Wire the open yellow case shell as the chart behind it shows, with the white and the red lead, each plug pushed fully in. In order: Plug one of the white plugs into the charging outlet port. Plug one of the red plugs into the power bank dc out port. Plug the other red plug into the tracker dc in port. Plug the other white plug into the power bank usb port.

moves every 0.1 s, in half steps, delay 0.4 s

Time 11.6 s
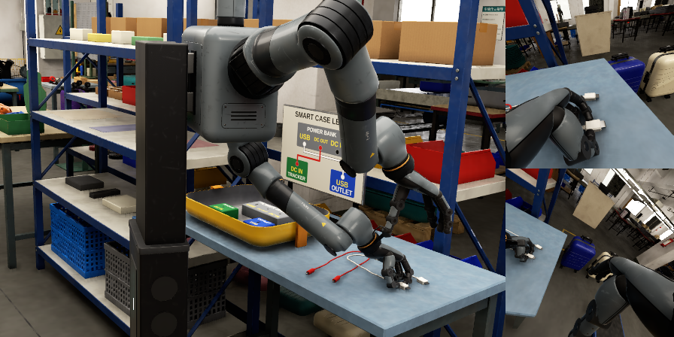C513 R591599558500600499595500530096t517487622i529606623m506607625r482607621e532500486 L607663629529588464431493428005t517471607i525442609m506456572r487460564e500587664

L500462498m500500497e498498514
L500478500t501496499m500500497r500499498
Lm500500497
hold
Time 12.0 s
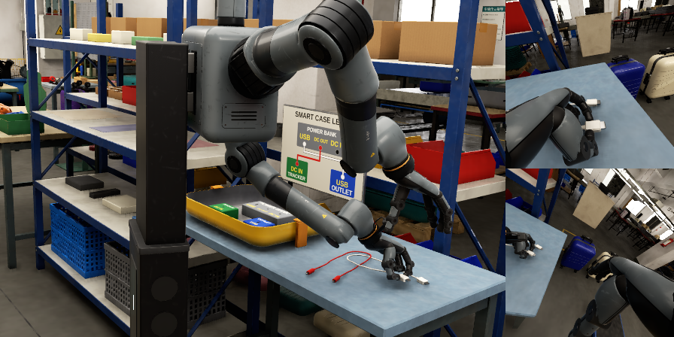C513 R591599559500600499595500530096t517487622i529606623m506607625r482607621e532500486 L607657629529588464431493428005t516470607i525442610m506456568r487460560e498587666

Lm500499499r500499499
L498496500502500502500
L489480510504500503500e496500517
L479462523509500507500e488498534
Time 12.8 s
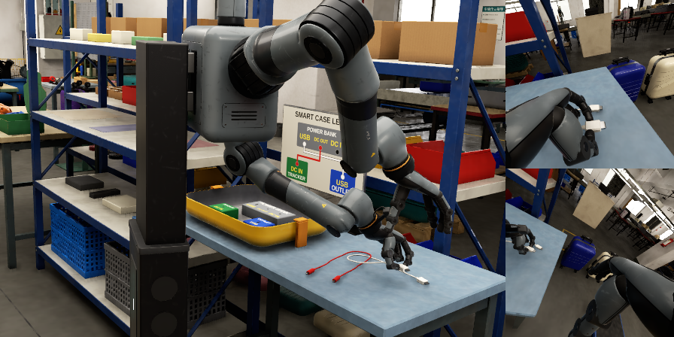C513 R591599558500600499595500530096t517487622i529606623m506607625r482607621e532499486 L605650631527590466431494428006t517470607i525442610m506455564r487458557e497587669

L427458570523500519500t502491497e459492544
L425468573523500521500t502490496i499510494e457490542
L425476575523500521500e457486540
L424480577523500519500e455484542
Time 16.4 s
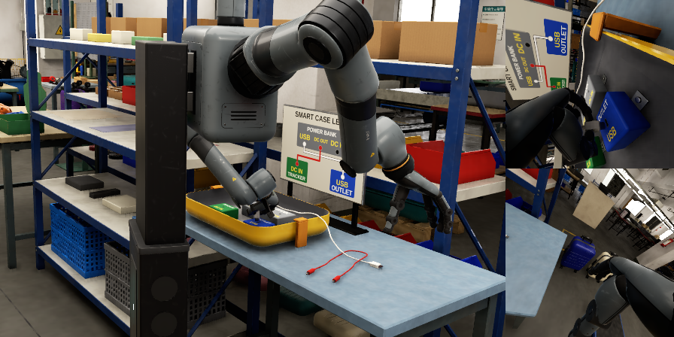C513 R591599558501600499595500530096t517487622i529606623m506607625r482607621e532500486 L509644724453571553430507429006t516470607i525442610m506455564r486457556e446560710

L506502487
L509504493t503491497i499510494
L510506497i499509495m500500499e512504502
L508506501500500498500i499510495
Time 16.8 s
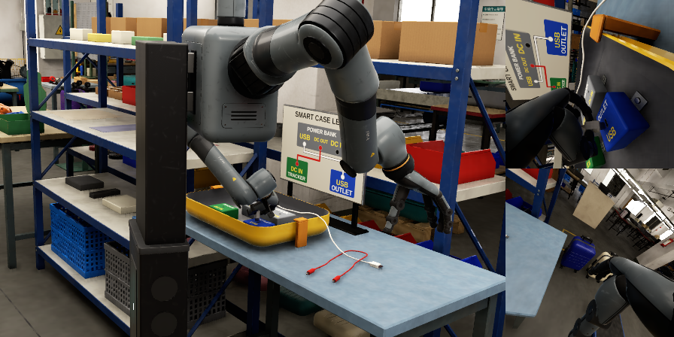C513 R591599558500600499595500530096t517487622i529606623m506607625r482607621e532500486 L509644723453571552430506429005t516470607i525442610m506455564r486457556e446560710

L502506500500498484500t504489496i499511494
L497506494500498470500i499512493
L495502491496498468500i499511494
L497500490492498473500i499512493
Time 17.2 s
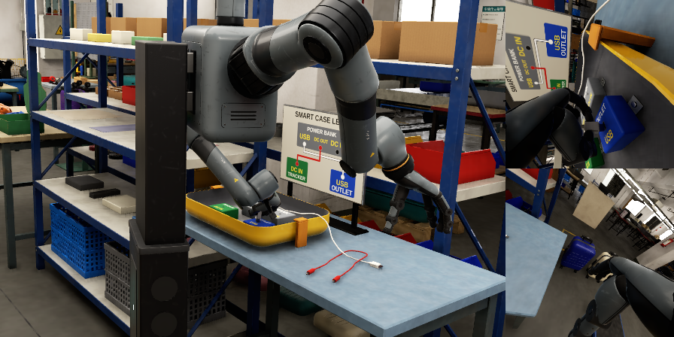C513 R591599558501600499595500530096t517487622i529606623m506607625r482607621e532499486 L511644722453571553430507429005t514470607i525442610m506455563r486457556e448561710

L499502492496500484500
L499502496499500494500
hold
hold
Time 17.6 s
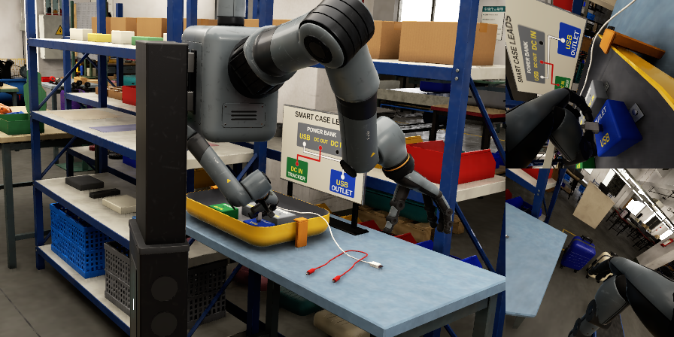C513 R591599559500600499595500530096t517487622i529606623m506607625r482607621e532499486 L511645721467579551434519427005t515470608i525442610m506455563r486457556e444559710

Lt504486494i499514491m500500501
L502502498t505479490i498520486r500500501
L501504496498498500500t506477488i499522484
L501504496498496500500
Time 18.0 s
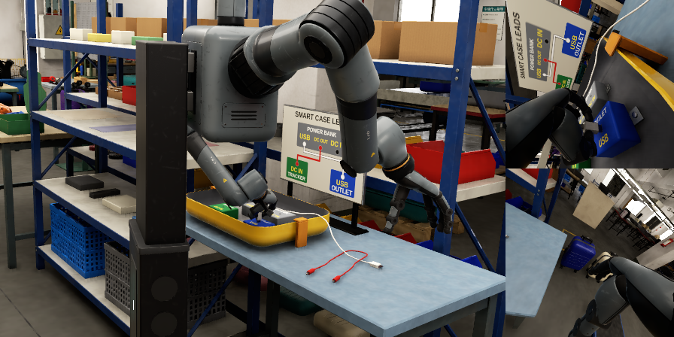C513 R591599558500600499595500530096t517487622i529606623m506607625r482607621e532499486 L511645720470581550435521427005t515470608i525442610m506455563r486457556e443558709

L502508498500490500500
L500510498500488500500r500500499
L500512498498496500500
L498512498498506500500
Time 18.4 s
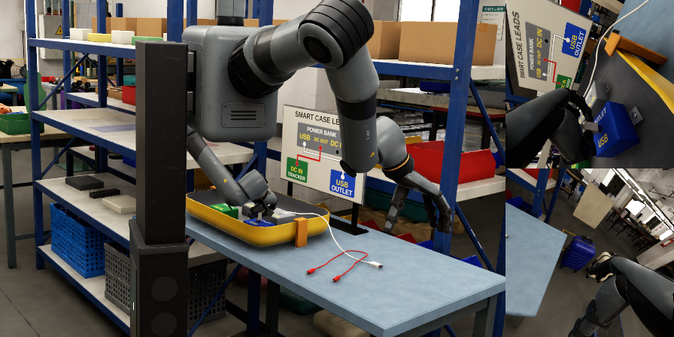C513 R591599559501600499595500530096t517487622i529606623m506607625r482607621e532499486 L511645720470582549436521426005t514470608i525442610m506455564r486457557e443558709

L496512499
hold
hold
hold
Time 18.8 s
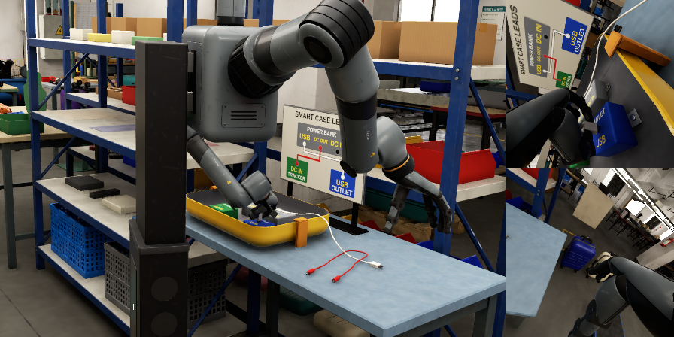C513 R591599558501600499595500530096t517487622i529606623m506607625r482607621e532499486 L512646720468581548439521424004t512469607i525442610m506455564r486457556e444561708

L496512499
L494514499
L494516501498506502500
L492516501498510502500
L494514501500502500500
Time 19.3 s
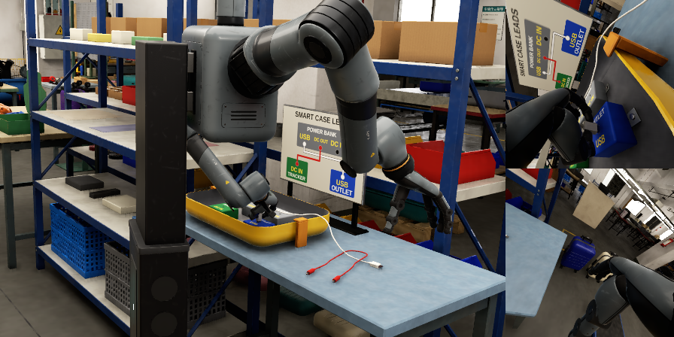C513 R591599558501600499595500530096t517487622i529606623m506607625r482607621e532499486 L512646720469581549438522425004t512469607i525442610m506455564r486457556e443560708

L494510499500492500500
L496512497498486502500
L496512497498488502500
L496512497498498502500
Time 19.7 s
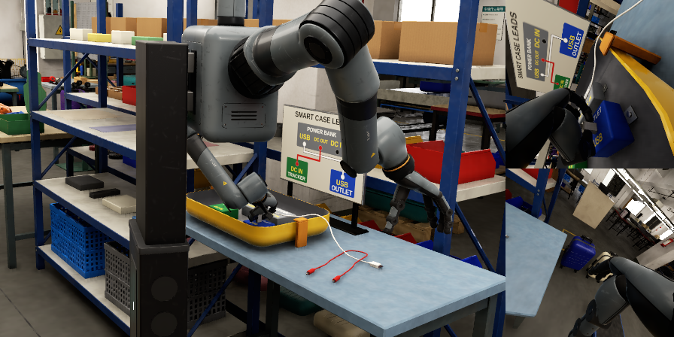C513 R591599558500600499595500530096t517487622i529606623m506607625r482607621e532499486 L511647720471582550435521427004t513469607i525442610m506455564r486457556e443560709

L494512499498506502500
L494512499498506500500
hold
hold
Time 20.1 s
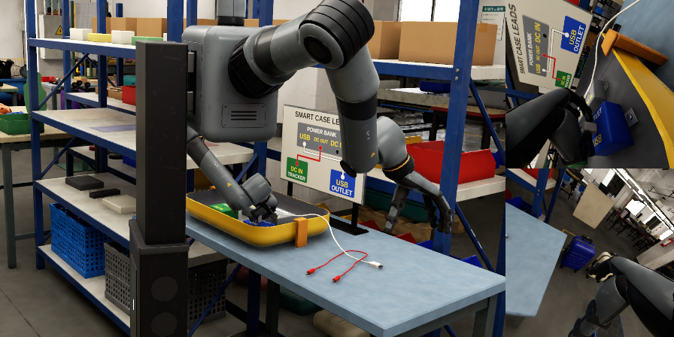C513 R591599558500600499595500530096t517487622i529606623m506607625r482607621e532499486 L511648720467581548440522423004t512469607i525442610m506455564r486457556e444562707

L498506500t508480490i499520486r500501501
L500500500t506490496i499509493m500501505r500502504
L502498500t505501501i501496498m500502508r500502509e505496507
L504492497t504506500i501490499m500500507r500500507
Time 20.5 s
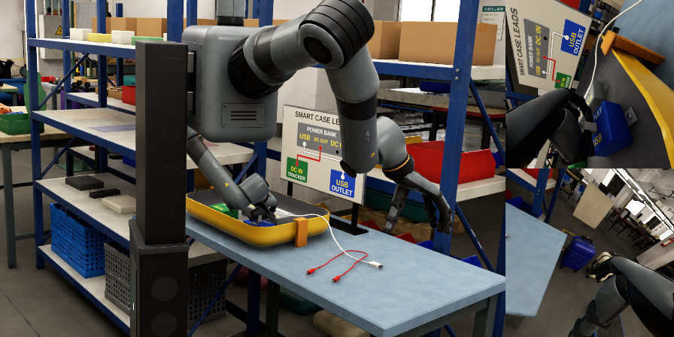C513 R591599558501600499595500530096t517487622i529606623m506607625r482607621e532499486 L511648720469581549438522425004t512469607i525442610m506455564r486457556e443561707

L509476491t504507500i501490499m500499508r500500506
L514462484498502500500t503506500m500499508r500501503
L520452469489516495500t501502500i500498500m500500504
L526450456480530489500
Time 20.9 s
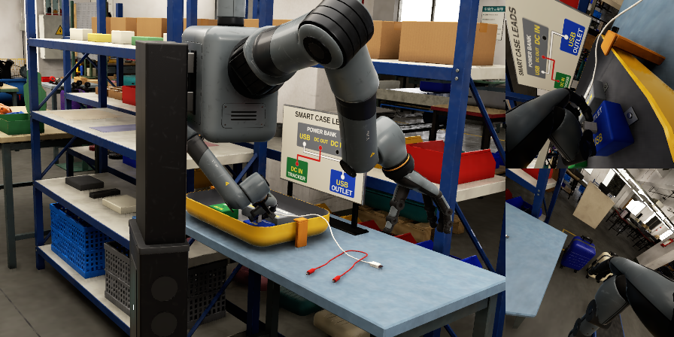C513 R591599559500600499595500530096t517487622i529606623m506607625r482607621e532500486 L511647720469582549438521425005t515470608i525440609m506457568r487459562e444561708

L534464439476538485500t499499500m500500499
L538484424472542486500m500500499e499462522
L541494418468544488500e507468521
L545498417466544490500e511474519
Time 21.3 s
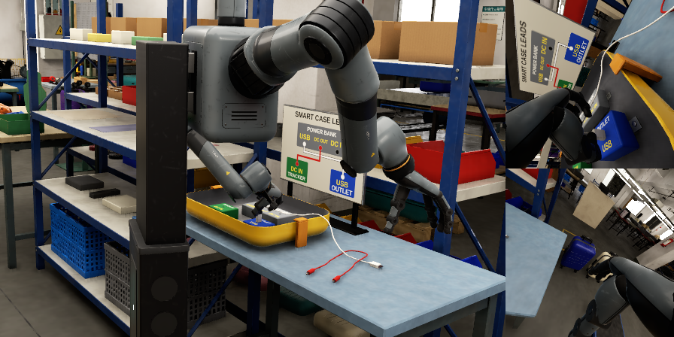C513 R591599559500600499595500530096t517487622i529606623m506607625r482607621e532500486 L515640715473584547434519427016t518476608i526432608m506456576r487460567e442557710

L543500417465544493500e514480516
L544500419465544497500e518486516
L543502417466544499500e526494515
L545502417464544501500
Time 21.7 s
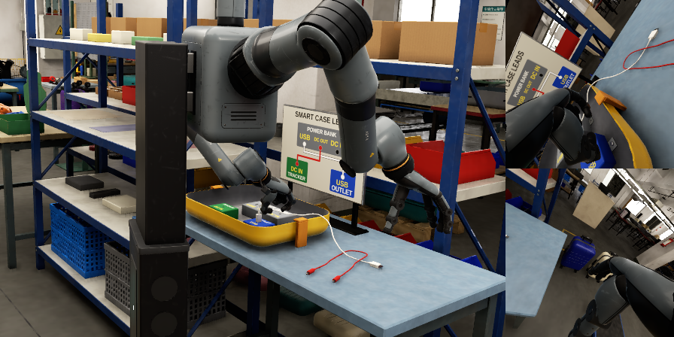C513 R591599558500600499595500530096t517487622i529606623m506607625r482607621e532500486 L525635697497595531414513451015t517475608i526432609m506456575r487460567e441548715

L546508419464544505500
L548514419465544507500
L546526421465544509500
L543538428467544510500
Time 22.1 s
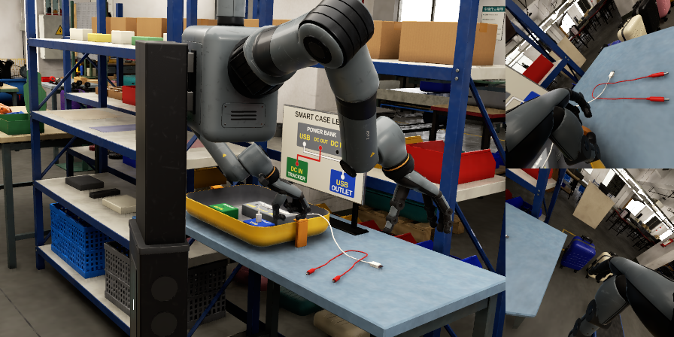C513 R591599559501600499595500530096t517487622i529606623m506607625r482607621e532499486 L535635678505600506402506480015t517475608i526432609m506456575r487460567e446546719

L538554436468542514500
L531564447470540516500
L524564467476536515500
L516560484482530513500
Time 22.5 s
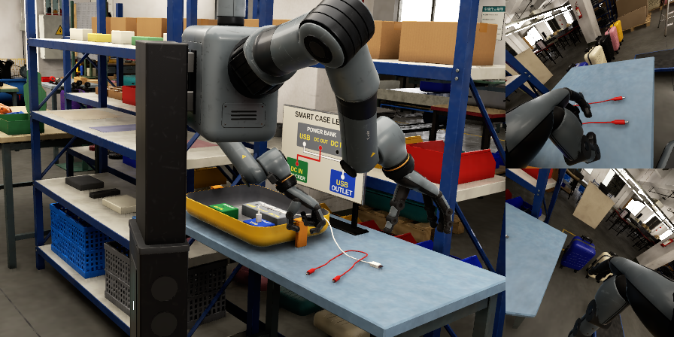C513 R591599559501600499595500530096t517487622i529606623m506607625r482607621e532499486 L545640659497598480401499513015t517475608i526432609m506456575r487460567e458549721

L510552497489518508500
L504542501497508504500
L500524500
hold
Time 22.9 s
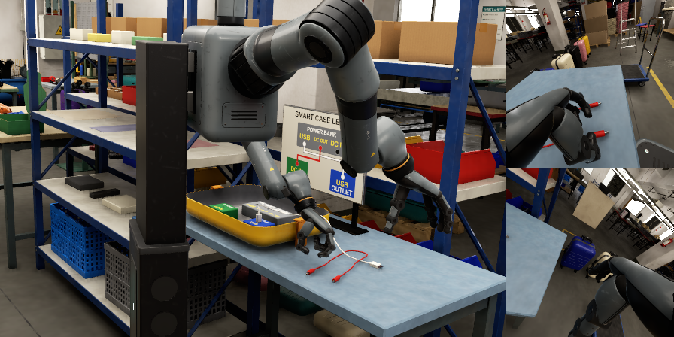C513 R591599559501600499595500530096t517487622i529606623m506607625r482607621e532499486 L550653648478591464409494542015t517475608i526432609m506456575r487460567e486551723

hold
hold
L500504498500496500500
L499508496500490498500
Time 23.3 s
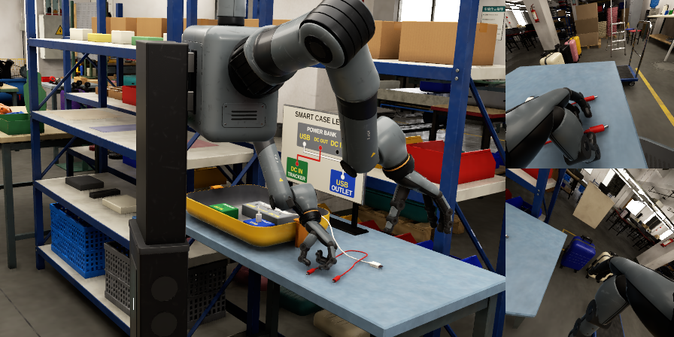C513 R591599558500600499595500530096t517487622i529606623m506607625r482607621e532499486 L551660648473589463412493547015t517475608i526432609m506456575r487460567e499552719

L499510496500486498500
L498512498500486500500
L498516498500492500500
L500518500502496500500
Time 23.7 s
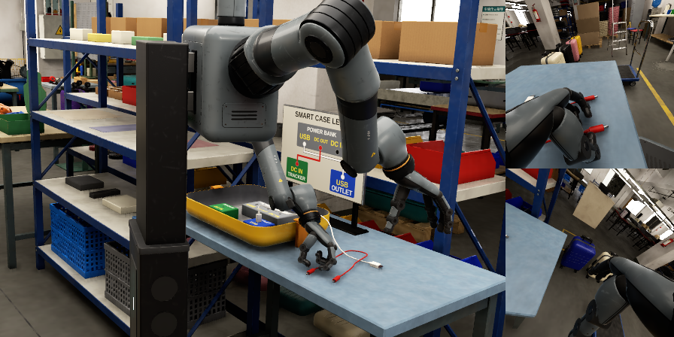C513 R591599558500600499595500530096t517487622i529606623m506607625r482607621e532499486 L551661647474589462411493545015t517475608i526432609m506456575r487460567e498552719

L502510500
hold
Li500500501
hold
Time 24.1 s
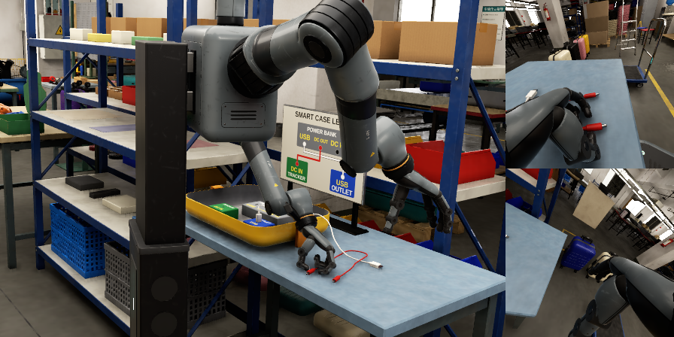C513 R591599559501600499595500530096t517487622i529606623m506607625r482607621e532499486 L550664647477589460408493538015t517475608i526432609m506456575r487460567e491558717

Lt499498501i500502501
L500506500500498500500t499496501i499504501
L500504502
L498504502500498500500i499505500
Lt499497500i499505500
Li500505500
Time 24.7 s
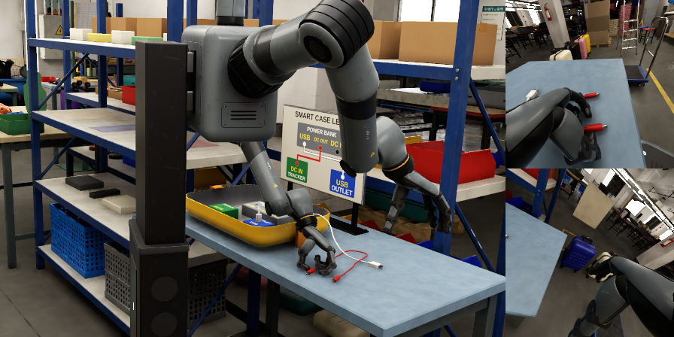C513 R591599558501600499595500530096t517487622i529606623m506607625r482607621e532499486 L551664647478589461407493537014t518475607i526433609m506456575r487460567e490559717

Lt499497501i500505500
Li500505500
Lt499497501i500505500
Lt499497501i500505500
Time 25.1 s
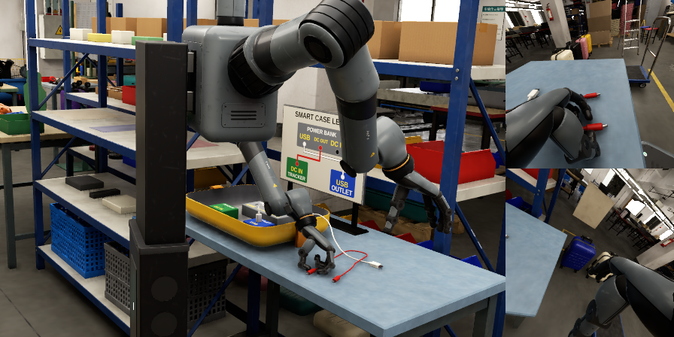C513 R591599558501600499595500530096t517487622i529606623m506607625r482607621e532499486 L551664647478589460407493536008t518472607i525439609m506456575r487460567e488560717

Lt499501500i500501499
Lt499498499i500503498m500500499r500500499
L502504500t500495498i500505496m500500497r500500497
L500496500t500492498i500507496
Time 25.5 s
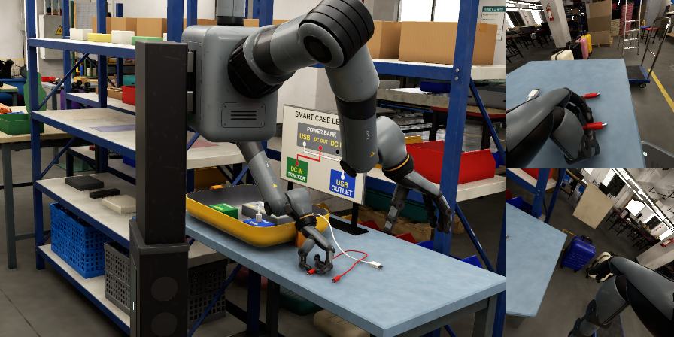C513 R591599558501600499595500530096t517487622i529606623m506607625r482607621e532499486 L550664647478589460407493536004t518470607i525444609m506456575r487460567e488560717

L500484500i499507496m500500497r500500497
L500470500i500506497m500500497r500500497
L502460500t501496499i500504499m500500497r500500497
L500460500t501497499i500503499m500500497r500500497
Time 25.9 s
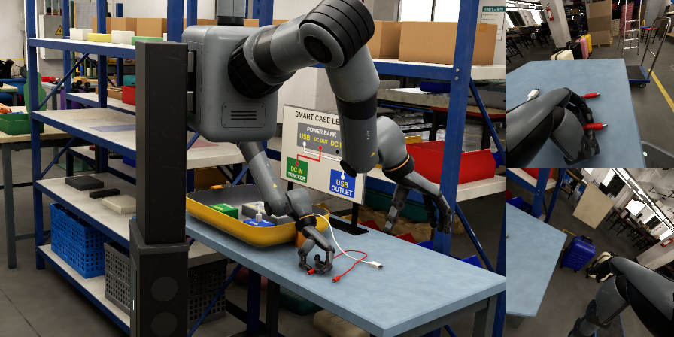C513 R591599558500600499595500530096t517487622i529606623m506607625r482607621e532499486 L551664647478589460407493536002t518469606i525446608m506456574r487460565e488560717

L500464500m500500497
L500478500m500500497r500499498
hold
hold
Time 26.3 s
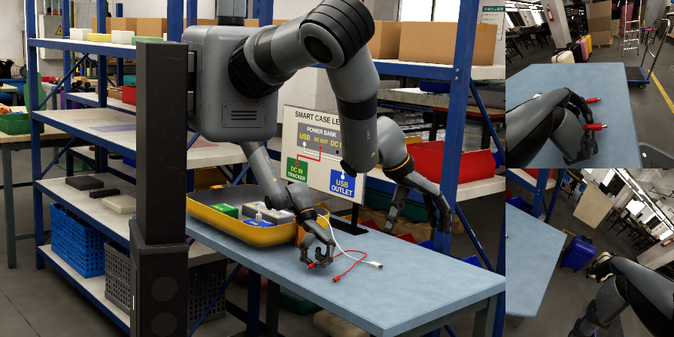C513 R591599559500600499595500530096t517487622i529606623m506607625r482607621e532499486 L551658647478589460407493536001t517469607i524447608m506456570r487460562e487556719

L500500500
L500496502
L496480515504504497500
L492462531511510492500
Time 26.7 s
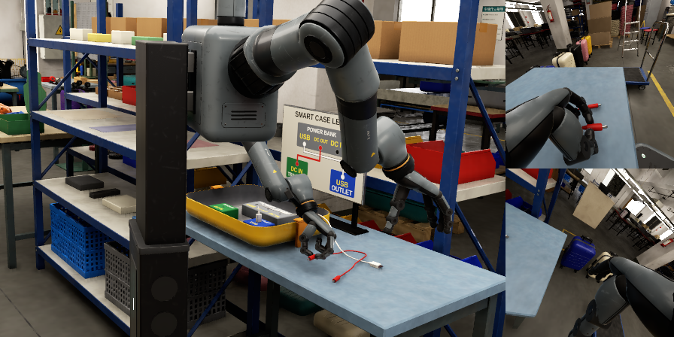C513 R591599558500600499595500530096t517487622i529606623m506607625r482607621e532499486 L551653647478589460407493536001t517469607i524447609m506456566r487459559e487553721

L487448552518516487500t501496499i500504498r500499500
L483440571522520485500m500500499
L479444586524522483500t501495498r500499499
L476452594526522480500t501494498i500505497m500499498
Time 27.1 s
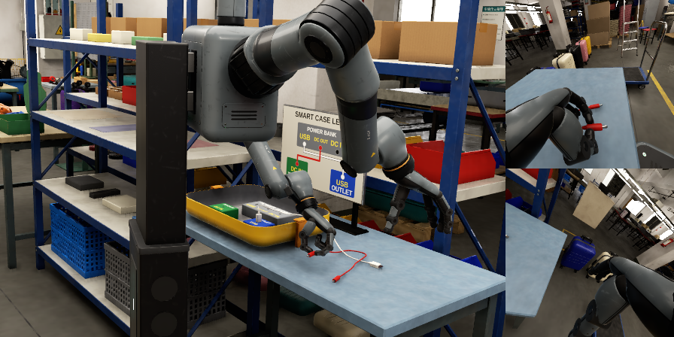C513 R591599558500600499595500530096t517487622i529606623m506607625r482607621e532499486 L550650650479590463408494538001t517469607i524447609m506456566r487459559e487551723

L475464598525524478500r500499498
L471474603523524477500t501493497i499506496
L472482605523524475500t502492497i500507496m500500499
L472488607521522475500
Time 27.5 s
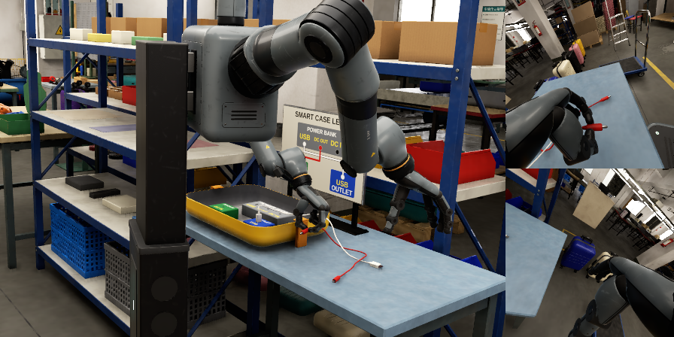C513 R591599558500600499595500530096t517487622i529606623m506607625r482607621e532499486 L547638667487598483414498551001t517469608i524447609m506456565r487458558e481534729

L472492605519522475500t502491497i499508496
L472498605519522473500
L472500607518522471500
L471500611518522471500
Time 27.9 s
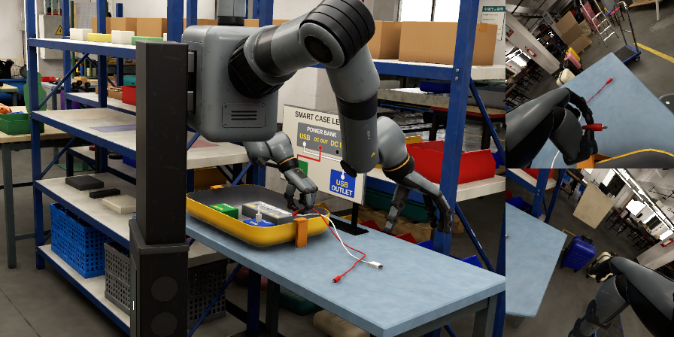C513 R591599558500600499595500530096t517487622i529606623m506607625r482607621e532499486 L541632690504600502424502565001t516468607i524447609m506455564r486457557e468521731

L471502613516522470500
L471504613514522468500
L472506609512522468500
L472508607512522468500
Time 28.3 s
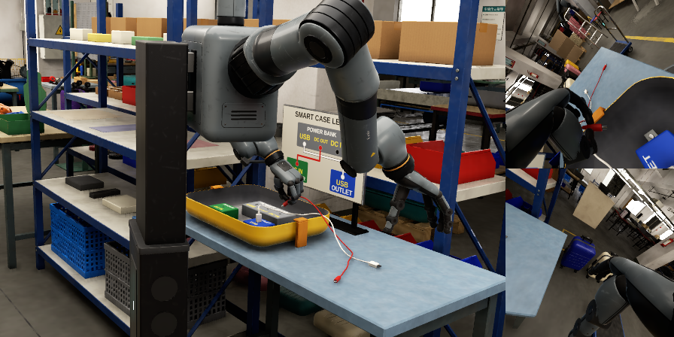C513 R591599558500600499595500530096t517487622i529606623m506607625r482607621e532499486 L536631714526596513438506578000t516468608i524447609m506455564r486457557e455519728

L476510594510518472500
L480510579507516477500
L486510560504512481500t503493497
L489508542504508487500t503494497i500506496
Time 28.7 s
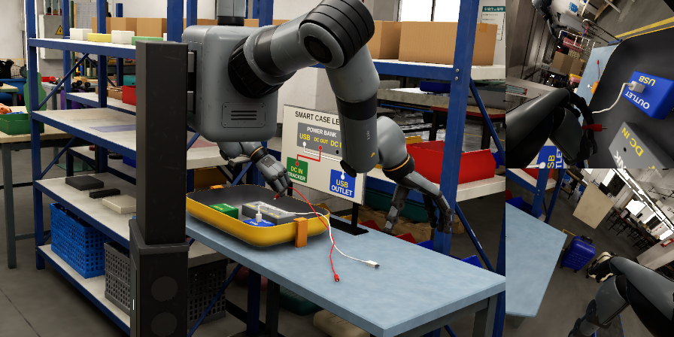C513 R591599558500600499595500530096t517487622i529606623m506607625r482607621e532499486 L530631738550585516454510588000t516468608i524447609m506455564r486457557e450522726

L493506523503504494500t503494498
Lt502496498i499504497
Lm500500501r500501501
hold
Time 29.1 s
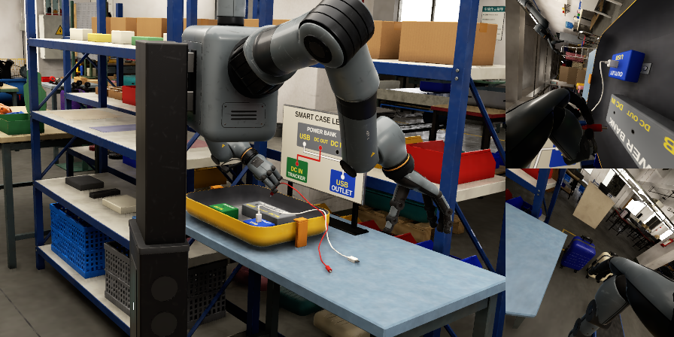C513 R591599559500600499595500530096t517487622i529606623m506607625r482607621e532499486 L526633754566574513467513593000t516468608i524448609m506455564r486457557e451535724

Lm500500502
hold
L502516498500500502500
L503536496
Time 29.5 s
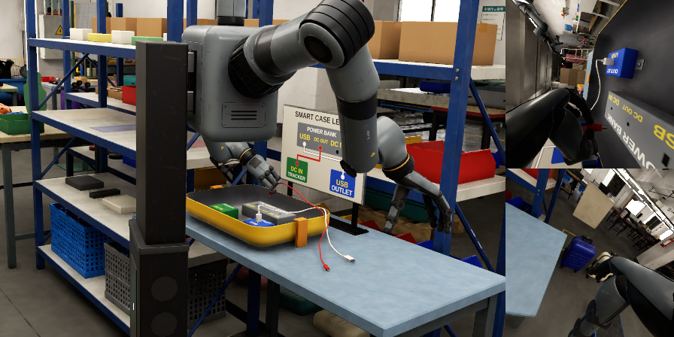C513 R591599558500600499595500530096t517487622i529606623m506607625r482607621e532499486 L526633756567573513468513594001t516468608i524447609m506455564r487458557e452538724

L505540495499498504500
L504534497
L502526498r500500501
L500518498500500502500
hold
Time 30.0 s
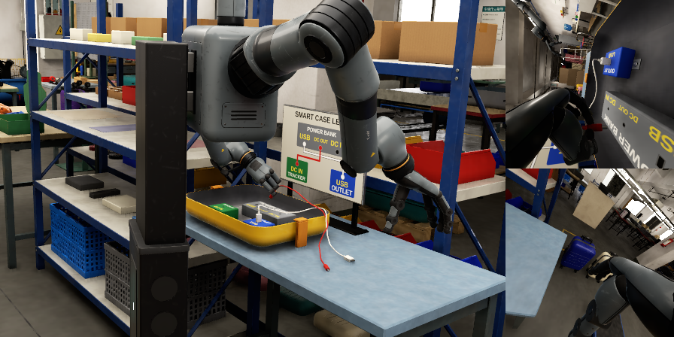C513 R591599558500600499595500530096t517487622i529606623m506607625r482607621e532499486 L526636756567573513468512594001t517469608i524447609m506455566r487458558e453541723

L500502500
hold
hold
L496498501
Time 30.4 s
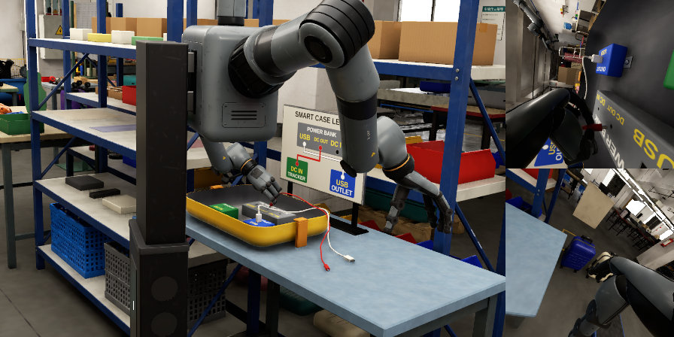C513 R591599559500600499595500530096t517487622i529606623m506607625r482607621e532499486 L527643755565575513467512594001t517469608i524447609m506455566r487458558e456546722

L490496503
L490498503
hold
L498504498
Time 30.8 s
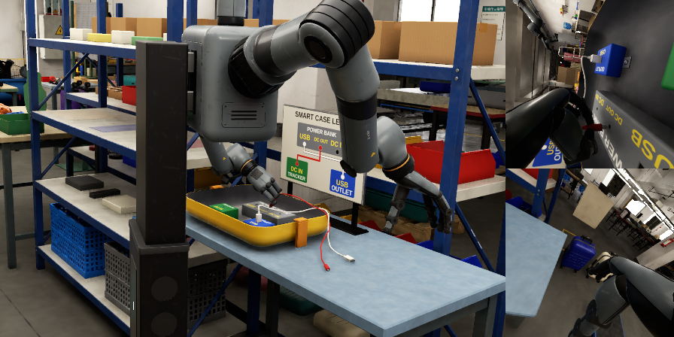C513 R591599559500600499595500530096t517487622i529606623m506607625r482607621e532499486 L527643755565575513467512594001t517469608i524447609m506455566r487458558e456547722

L498506500
L496504501
L496500501
L494500501
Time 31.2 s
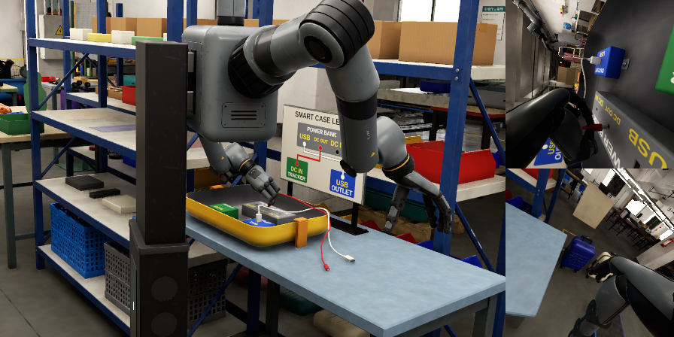C513 R591599558500600499595500530096t517487622i529606623m506607625r482607621e532499486 L525643756565575513467512594001t517469608i524447609m506455566r487458558e456546722

L494500503498500500500
L492500503488500500500
L491498505479500497500
L491500505479500497500
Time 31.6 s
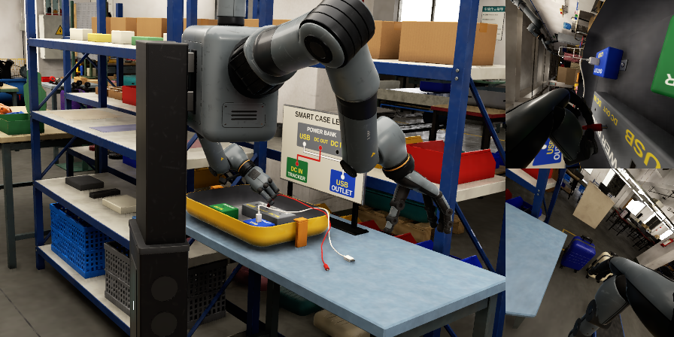C513 R591599559500600499595500530096t517487622i529606623m506607625r482607621e532499486 L524644756565575513467512594001t517469608i524447609m506455566r487458558e456547722

L492500503484500498500
Lt503495499
hold
hold
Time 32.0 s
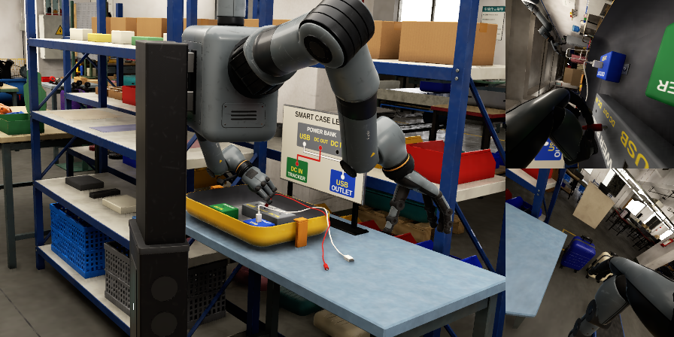C513 R591599558500600499595500530096t517487622i529606623m506607625r482607621e532499486 L522644757566575506467522592001t517469608i524447609m506455566r487458558e458551721

Lt502495498
hold
hold
L500494500
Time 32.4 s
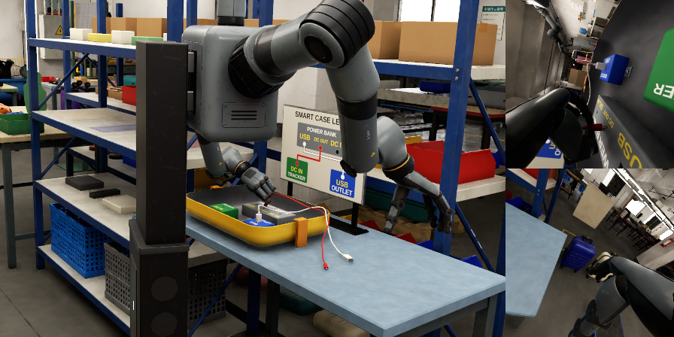C513 R591599558500600499595500530096t517487622i529606623m506607625r482607621e532499486 L522644756566575502467527590001t517469608i524447609m506455566r487458558e462555719

L500486500
L500480500
L498480500
L498488500
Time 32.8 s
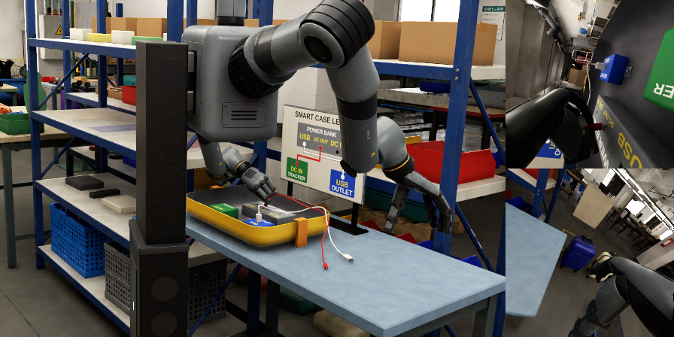C513 R591599559500600499595500530096t517487622i529606623m506607625r482607621e532499486 L522644756566575502467527591001t517468608i524447609m506455566r487458558e462555719

hold
hold
L510502497506500499500
L519504491514500500500
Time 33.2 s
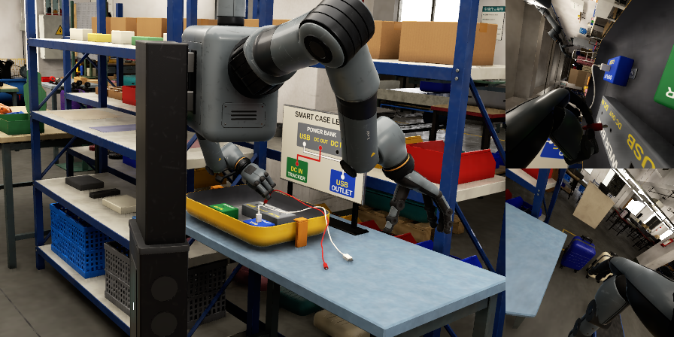C513 R591599558500600499595500530096t517487622i529606623m506607625r482607621e532499486 L522640757566575502467527591001t517468608i524447609m506455566r487458558e459551721

L519506491516502500500
L517508494516502500500i499505497
L511512494514502500500
L506512497512500500500
